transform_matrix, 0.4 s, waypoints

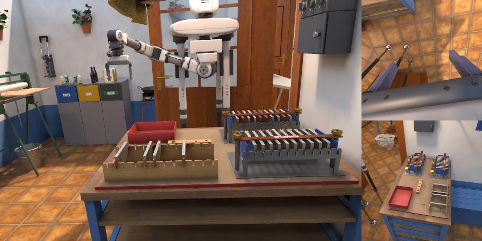R 410 -508 254, 0 0 -100, 0 -100 0, 110. Base. Camera 1769 -204 391, -96 2 -29, 3 100 -5
matrix: 1.000 -0.002 0.004 0.410 -0.002 -1.000 -0.002 -0.508 0.004 0.002 -1.000 0.254; gripper: 0.110
base: 0.000 0.000 0.000

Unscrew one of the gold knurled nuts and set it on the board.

matrix: 1.000 -0.001 0.001 0.412 -0.001 -1.000 -0.001 -0.509 0.001 0.001 -1.000 0.253
base: 0.076 -0.025 -0.031
